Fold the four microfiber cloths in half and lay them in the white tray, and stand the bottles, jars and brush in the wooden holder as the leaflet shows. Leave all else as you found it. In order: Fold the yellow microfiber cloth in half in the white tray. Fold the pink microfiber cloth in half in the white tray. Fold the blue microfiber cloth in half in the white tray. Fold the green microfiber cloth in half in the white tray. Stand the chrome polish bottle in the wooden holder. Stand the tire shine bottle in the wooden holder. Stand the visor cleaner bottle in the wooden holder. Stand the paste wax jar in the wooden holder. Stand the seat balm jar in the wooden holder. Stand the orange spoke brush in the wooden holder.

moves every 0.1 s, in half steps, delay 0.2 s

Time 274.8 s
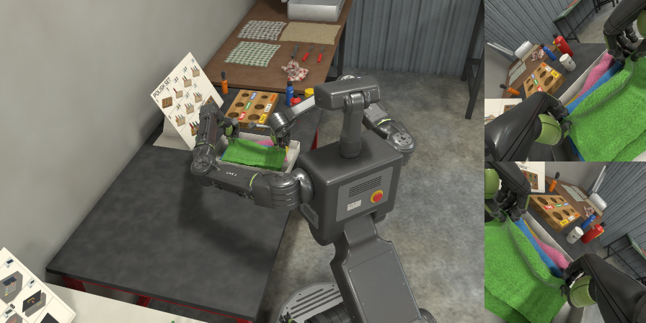C538 R519786639500600500512500599002t513543622i522559625m504561626r487556622l472556609e587719634 L472786656500600500446500416000t518454621i521438625m504443624r488445622l472443609e455750563

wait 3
Rt504511496i499490497 Li499511497
R502498499t503508497i499492497m501495498 Lt499493497i499510497
Rt503507498i499493498 Lt498494498m500502499
Rt503503499i499495498m500497499r500501500l500502500 Lt498498500i499507498m501500500r500498500l500498500
Rt502496501i500499499m500499499r500504500l500505501 Lt497506502i500503499m500498501r500495500l500495500
Rt502491502i500501500m500501500r500506500l500507500 Lt497512503i500501500m500496501r500494500l500494500
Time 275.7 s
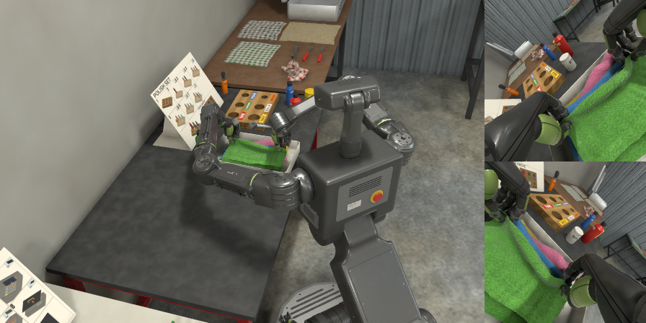C538 R519787640500600500512500599002t513542622i521559625m504560625r487556621l472557609e587719635 L473787657500600500446500416000t518455621i521438626m504443624r488445622l472443609e456750564

Rt501491502i500502501 Lt497512503r500495500l500495500
Rt500493501l500503500 Lt498510501i500499500
Rt500494500i500504500m500504500r500504500l500504500 Lt500507500i500496500m500496500r500495500l500495500
Rt500496500 Lr500496500
hold
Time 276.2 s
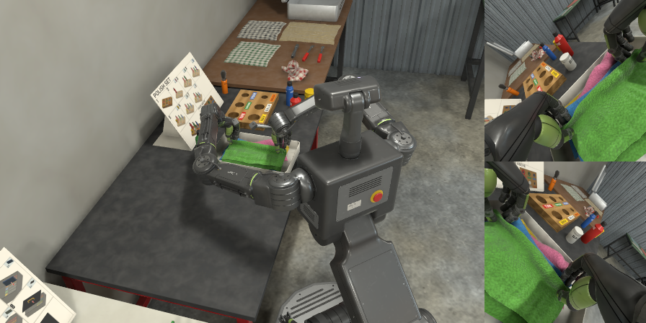C538 R519787640500600500512500599014t515532624i521561626m504562625r487562621l472564609e587719635 L472787657500600500446500416015t515469624i521439625m504439625r488438621l472436609e456750564

hold
Rt500496500i500504500m500504500r500504500l500504500 Lt500503500i500496500m500496500r500496500l500497500
Rm500503500 Ll500497500
Li500497500r500497500
hold
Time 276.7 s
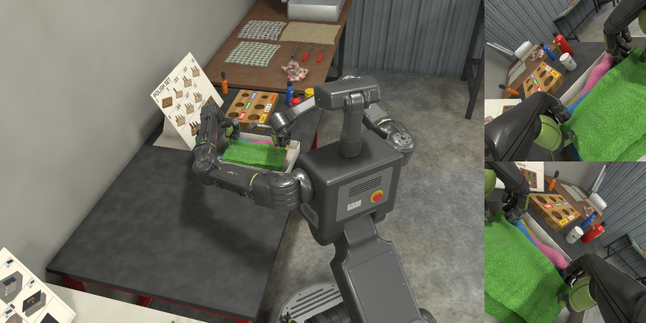C538 R519787640500600500512500599025t515527624i521566625m504567625r487567621l472569609e587719635 L473787657500600500446500416024t515473624i521433625m504433625r488432622l472431609e456750564

Rt500496500i500504500m500504500r500504500l500504500 Lt500504500i500497500m500497500r500497500l500496500
Lm500497500
hold
hold
Rt500497500i500503500m500503500r501503500l500503500 Lt500504500i500496500m500496500r500496500l500496500
hold
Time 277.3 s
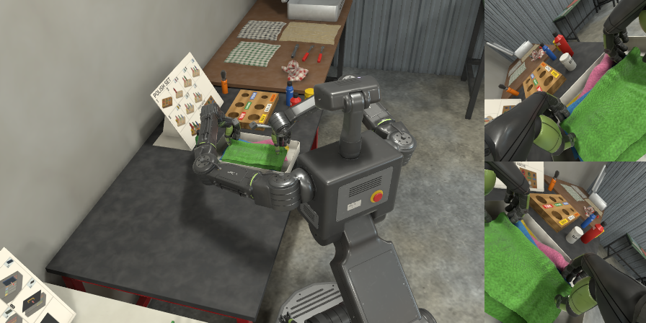C538 R519787640500600500512500599034t515522624i521571625m504571625r487572622l472574609e587719635 L473787657500600500446500416032t515477624i521429625m504429625r487429622l472427609e456750564

Lr500497500
Rr500501500
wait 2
R505496504502500501500 L504492499
R507494511504500499500 L504484499
R510492516507500498500 L504472501
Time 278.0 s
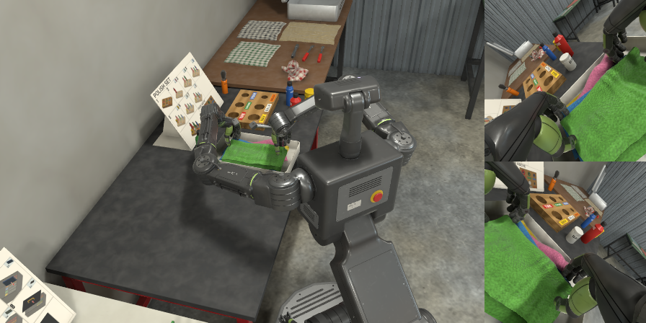C538 R519787640500600500512500599039t514520624i521574625m504574625r488575622l472576609e587719635 L473787657500600500446500416040t515480624i521426626m504426625r487425622l472423609e456750564

R513492520509500497500 L502466501
R514492523512500495500 L502460501
R513490520514500496500 L500458500500496500500
R511490518511500497500 L498460499500490500500
R509492513509500497500 L494466498500482500500e494478498
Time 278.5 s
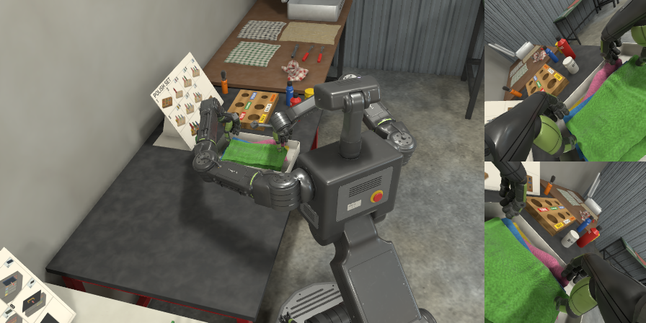C538 R522785645503600509512491599039t514520624i521574625m504574625r488575622l472576609e588717635 L473779657500600500446500416040t515480624i521426626m504426625r487425622l472423609e456746565

R507494511 L492470498500476500500e490478491
R505496510504500499500 L492472498500470500500
R505496510504500499500 L493474496500468500500
R506494508 L492474498500468500500
R506494508502500499500 L490474497500470500500
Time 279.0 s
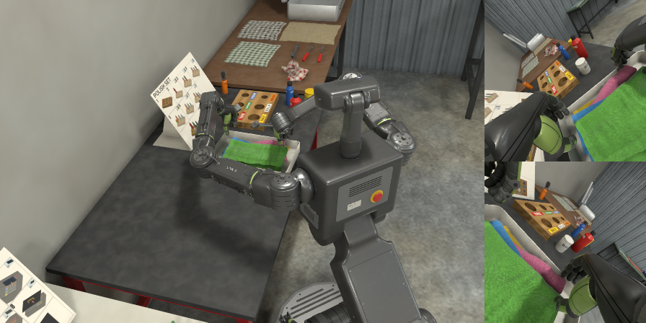C538 R523784649505599515512484598039t514520624i521574625m504574625r488575622l472576609e588716634 L470771657500600500465500406040t515480624i521426626m504426625r487425622l472423609e453741562

R508492509 L487474496500474500500
R507484506 L476474495499480502500
R507474506499500502500 L466474494499484502500
R506466508498500501500 L456472493500490500500
R506460508495500503500 L450474491500494500500
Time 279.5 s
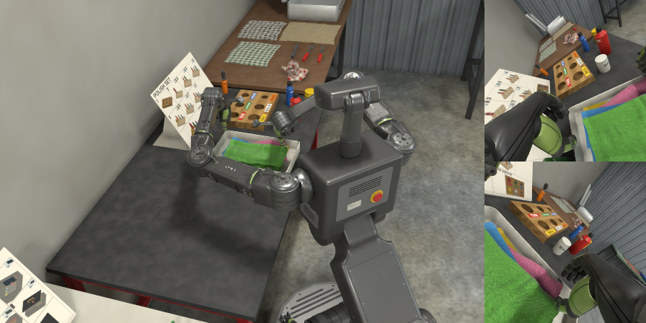C538 R524781652506598517512483598039t514520624i521574625m504574625r488575622l472576609e590714635 L465765657500600500489500401040t515480624i521426626m504426625r487425622l472423609e452737560

R503450509493500502500 L442480491500496500500
R505440512493500502500 L438486490500496500500
R505432512493500502500 L434492491500494500500
R505430512493500504500 L436494491500494500500
R506440508493500504500 L448496493500496500500
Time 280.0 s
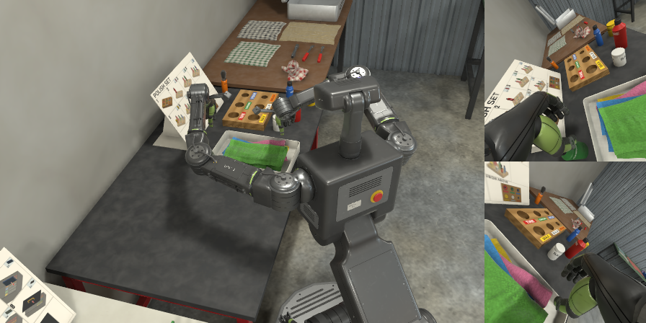C538 R525769655504599512512488599039t514520624i521574625m504574625r488575622l472576609e595708634 L449760655500600500495500400040t515480624i521426626m504426625r487425622l472423609e451735559

R505458506493500502500 L464496495499496502500
R503476503 L484496497
hold
L502498499
hold
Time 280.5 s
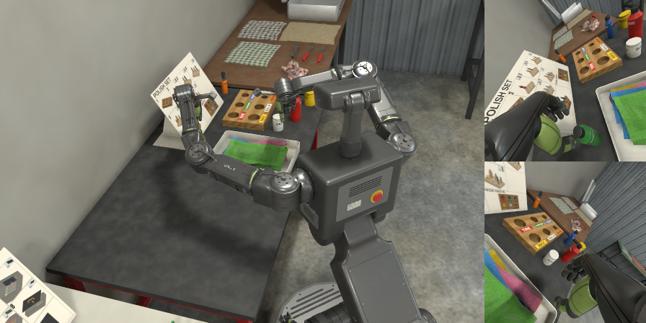C538 R525757656502600506512494599039t514520624i521574625m504574625r488575622l472576609e598705633 L438760654500600500498500400040t515480624i521426626m504426625r487425622l472423609e452734559

hold
Lt500504501i500495501m500498500r500501500
Lt500513502i501485502m501490502r501514494l501507499
Lt500523501i502479501m501479502r502530477l504523491
Lt501525499i502475498m502473500r502533457l507538470
Lt500520497i502483497m502478498r500520454l505530456
Li501490497r500505469l502513463
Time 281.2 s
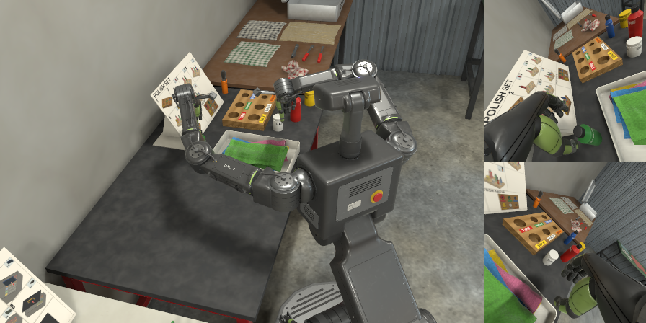C538 R525757656502600506512494599039t514520624i521574625m504574625r488575622l472576609e598705633 L438760654500600500498500400072t515497626i523408627m505411627r490447608l475439605e452734559

Lr500500486l500501479
Lr501500498
L503498497t500495501i500504500m500506500r501500497l501500496
L503504497t500489501i500510500m500512500r501500498
L501514496t500487501m500512500
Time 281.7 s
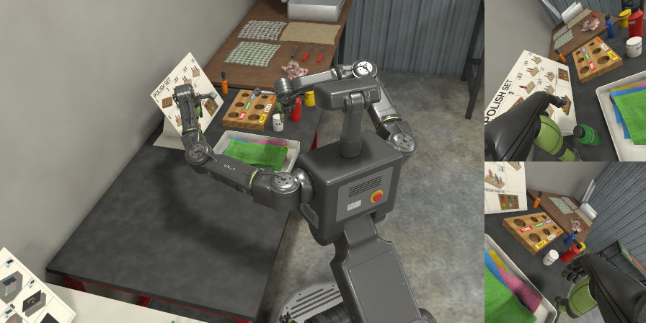C538 R525757656502600506512494599039t514520624i521574625m504574625r488575622l472576609e598705633 L438760654500600500498500400096t515512623i524398626m506394625r490460568l478461562e452734559

L502526494t500487500m500512500e495512490
L502534494502502501500t500490500i500506499m500506500e491514487
L502534494t500494500i500503500m500505500
L502536494500500500500t500497500i500504500m500504500
L503536497t500497500i500499500m500501500
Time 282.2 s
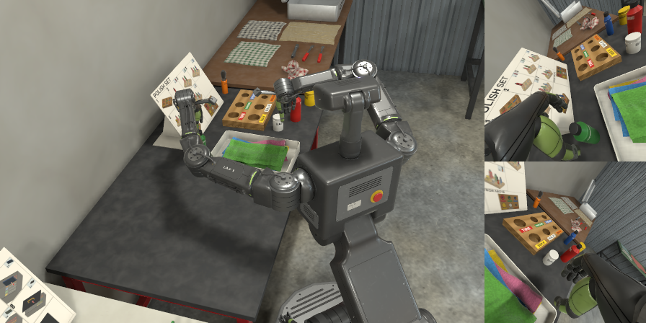C538 R525757656502600506512494599039t514520624i521574625m504574625r488575622l472576609e598705633 L438766653500600500498500400069t515494624i523411626m506410625r490460566l479461559e450737556

L504536499t500491500i500503500m500504500r500500499l500500499
L504536499t500497500i500501500m500502500r500499500l500501500
L502534499t501491500i500505500m500506500r500499498l500500498
L501526498t500505500i500501500m500499500r500500501l500500501
L502518499t500505500m500499500
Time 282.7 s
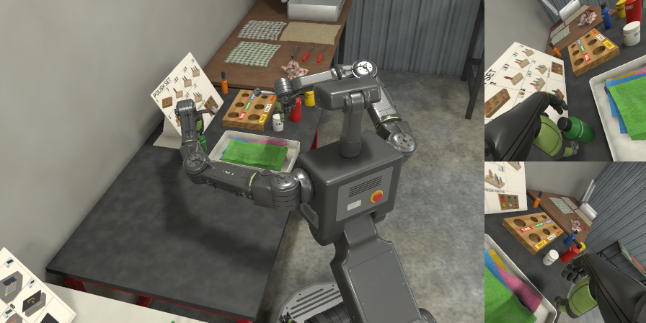C538 R525757656502600506512494599039t514520624i521574625m504574625r488575622l472576609e598705633 L438777652500600500498500400058t515488624i523414626m506415625r490460566l479461559e449743555

L502508499
hold
L504498499
hold
hold
hold
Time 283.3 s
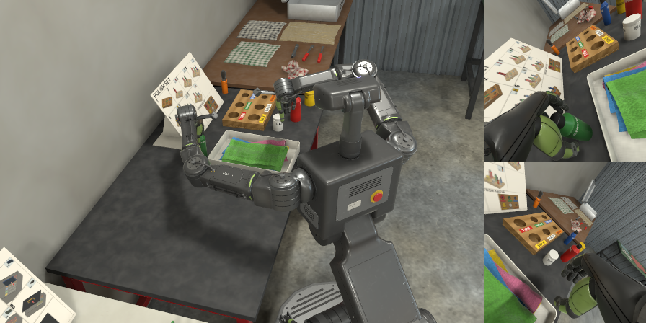C538 R525757656502600506512494599039t514520624i521574625m504574625r488575622l472576609e598705633 L438781652500600500498500400062t515492624i523415626m506414625r490460566l478461560e449745555

L502496499t500495500i500504500m500505500
hold
Lt500495500m500505500
Lt500496500i500504500m500505500
Lt500496500i500505500m500505500
Lt500496500m500505500
Lt500496500i500505500m500505500
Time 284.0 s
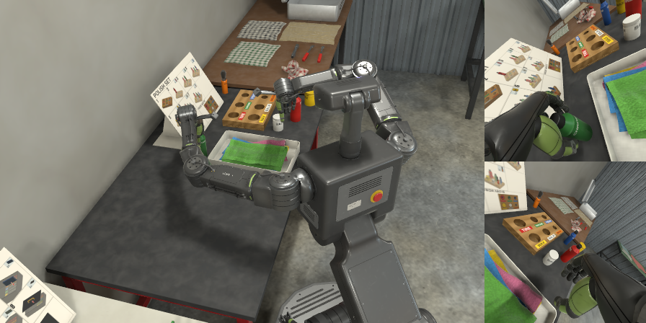C538 R525757656502600506512494599039t514520624i521574625m504574625r488575622l472576609e598705633 L438781652500600500498500400050t515486624i523420626m506421625r490460566l478461560e449744555

Lt500496500i500506500m500505500
Lt500496500i500506500m500505500
Lt500501500i500506500m500505500
Li500506500m500505500
Li500501500m500505500
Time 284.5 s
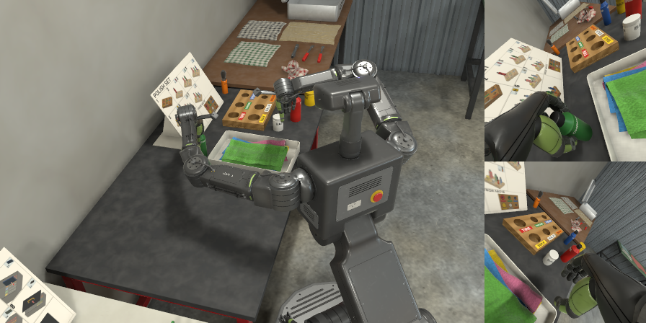C538 R525757656502600506512494599039t514520624i521574625m504574625r488575622l472576609e598705633 L438781652500600500498500400038t515482624i523428626m506429625r490460566l478461560e449744555

Lm500505500
Lm500505500
Lt500495499i500504499m500501499
Lt500490499i500507499m500502499r500500498l501500498
Lt500488499r500500497l501500497
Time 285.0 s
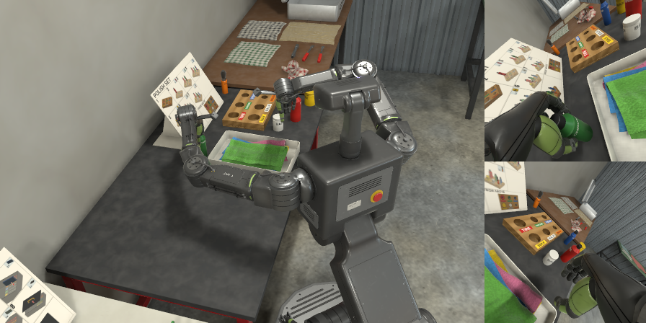C538 R525757656502600506512494599039t514520624i521574625m504574625r488575622l472576609e598705633 L438781652500600500498500400038t515485625i523430626m506435626r490460566l478461560e449744555

Lm500504499
Lt501489499i499506499m500505498r500500497l501500497
Lr500500497
Li499506498l500500498
Lt502490498r500500497l500500498
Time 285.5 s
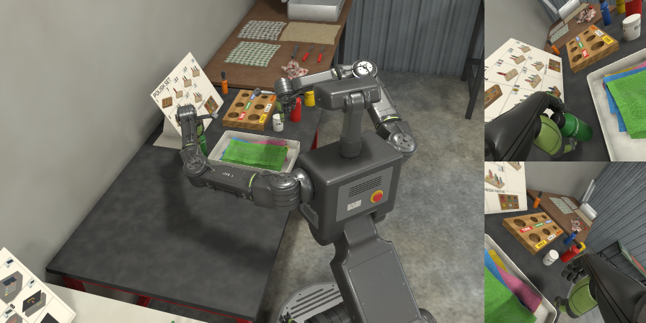C538 R525757656502600506512494599039t514520624i521574625m504574625r488575622l472576609e598705633 L438781652500600500498500400034t514483625i524432626m506434625r490460563l479461556e449744555

hold
Lr500500497l500499498
hold
hold
R506498495500498500500 L502490499m500504499r500499498l500499498
R510498488500496500500 L502482499
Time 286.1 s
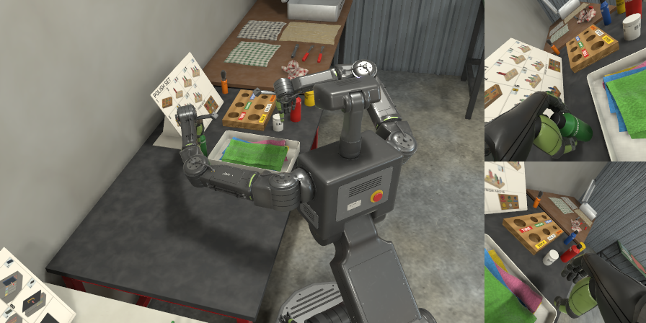C538 R525757656502600506512494599039t514520624i521574625m504574625r488575622l472576609e598705633 L438781652500600500498500400034t515483624i524432625m506435625r491460558l479460553e449744555

R514496481500492500500 L504472499
R516496475498490501500 L505466497r499498499l500499499
R516496474498488501500 L506462495t501489499i499506499
R519496470498488499500 L506460495t501487498i499507498m500505498
R520496468498486499500 L506458493t501486498i499508498r500499500
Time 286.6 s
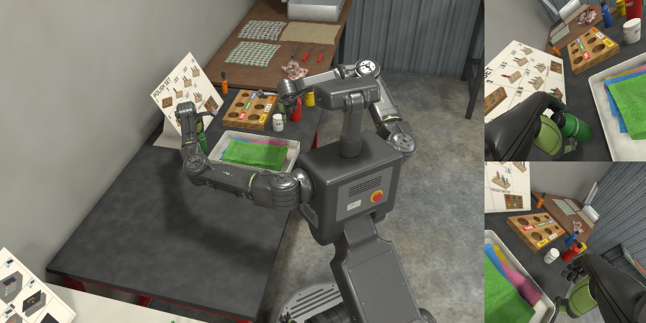C538 R528757652502600505506495600039t514520624i521574625m504574625r488575622l472576609e602704634 L438776652500600500498500400034t515483624i524432625m506435625r490459556l478459551e449742555

R520496466498484501500 L507458490t501485498m500506498
R521496465498484501500 L510460482
R523496465498486499500 L512464474
R522498467498486499500 L515472463
R520498468498486499500 L516478455e479494458
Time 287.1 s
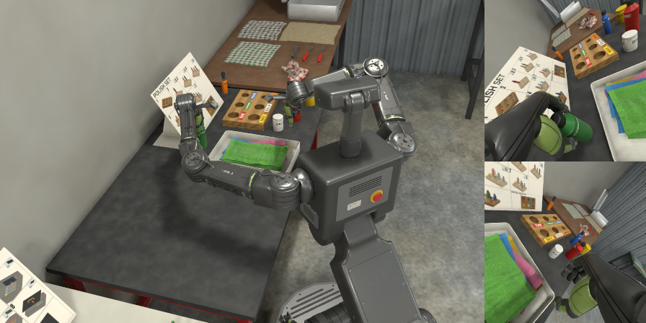C538 R532757643501600504492496600039t514520624i521574625m504574625r488575622l472576609e609703634 L440766649500600500498500400034t515482624i524432625m507435625r490457556l478458551e447738552

R517496470498486501500 L517484449
R517496470498486501500 L519486443
R519496472498488499500 L520488441
R519496472498488499500 L520488441
R519498472496488499500 L520488441
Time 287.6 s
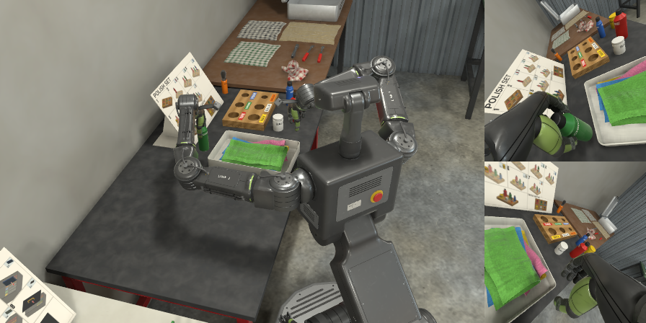C538 R537756635500600502479498598039t514520624i521574625m504574625r488575622l472576609e615702634 L443761636500600500498500400034t515482624i524432625m507435625r490457556l478458551e442738539

R519498472496488499500 L519488443
R515498477498490501500 L516490455
R511498484499492502500 L512492468
R507498492 L507494483
hold
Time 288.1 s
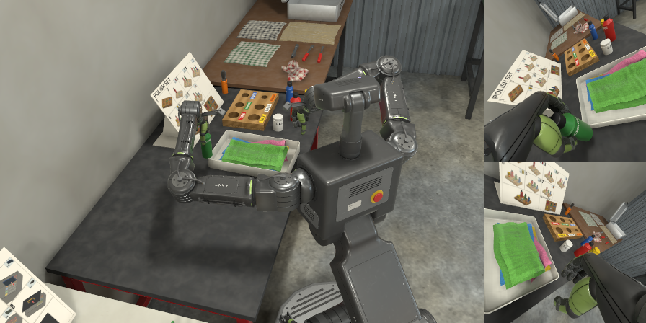C538 R541756628500600500469500595039t514520624i521574625m504574625r488575622l472576609e619703635 L447759622500600501498501400034t515482624i524432625m507435625r490457556l478458551e439739527

L502498499
hold
hold
B502496502
B504490507
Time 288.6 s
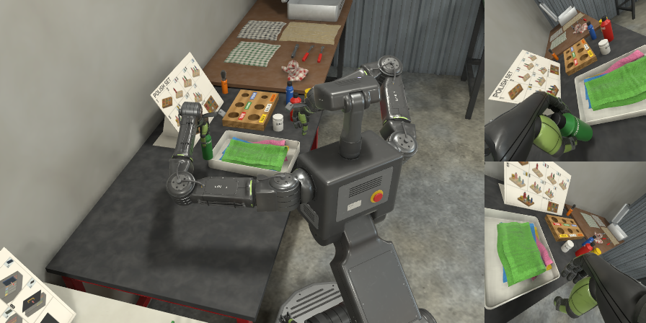C538 R541756628500600500468500595039t514520624i521574625m504574625r488575622l472576609e620703635 L448759621500600500498500400034t515482624i524432625m507435625r490457556l478458551e439739526

B508482512
B511475517
B514468522
L504496501 B517462526
B520457530
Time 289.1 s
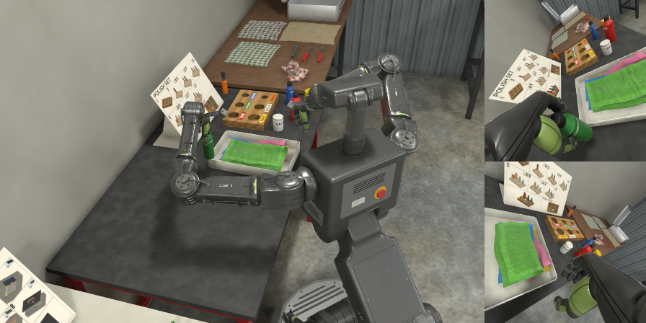C538 R543756633500600500464500593039t514520624i521574625m504574625r488575622l472576609e622703646 L450759623500600500502500400034t515482624i524432625m507435625r490457556l478458551e447738529

B522452534
B524447537
B527443539
B528440542
B529438543
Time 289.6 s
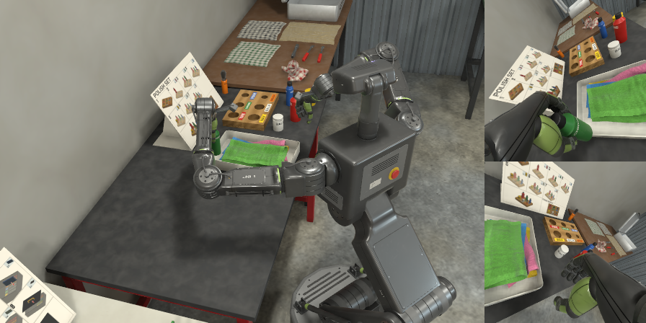C538 R548756651500600500453500588039t514520624i521574625m504574625r488575622l472576609e624703675 L457759629500600500514500401034t515482624i524432625m507435625r490457556l478458551e466739536

B530437544
B531436545
B530436545
B530437544
B529438543
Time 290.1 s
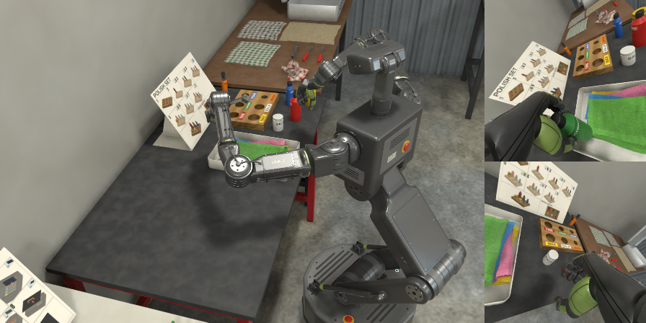C538 R550756677500600500439500579039t514520624i521574625m504574625r488575622l472576609e622703713 L464759639500600500531500405034t515482624i524432625m507435625r490457556l478458551e489739549

B528441542
B526445539
B524448536
B522453533
B519458529
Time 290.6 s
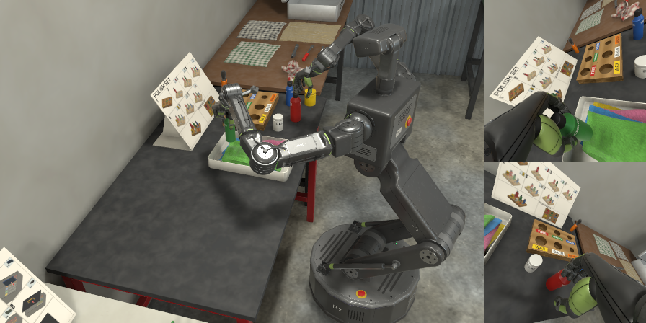C538 R549756700500600500427500568039t514520624i521574625m504574625r488575622l472576609e614703746 L470759650500600500545500411034t515482624i524432625m507435625r490457556l478458551e508739564

B516464525
B513470521
B510477516
B507484511
B504492506
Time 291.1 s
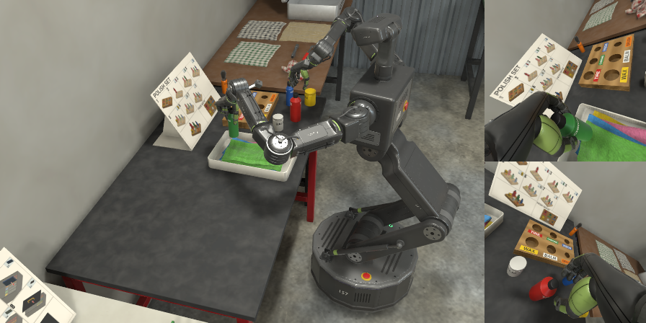C538 R546756715500600500421500561039t514520624i521574625m504574625r488575622l472576609e607703765 L473759657500600500554500416034t515482624i524432625m507435625r490457556l478458551e518739574

hold
hold
hold
hold
hold
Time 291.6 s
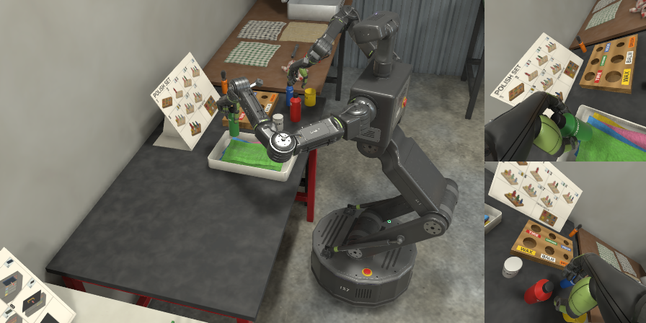C538 R546756716500600500420500560039t514520624i521574625m504574625r488575622l472576609e606703767 L473759658500600500555500417034t515482624i524432625m507435625r490457556l478458551e519738575

L503496503
Rt500497501i500504501m500502500r500499500
Rt500488502i501514502m500509501r500489496l501496500
Rt500477500i501521501m501520501r501473480l504480492
Rt501474498i502526498m502527500r502468460l507463472
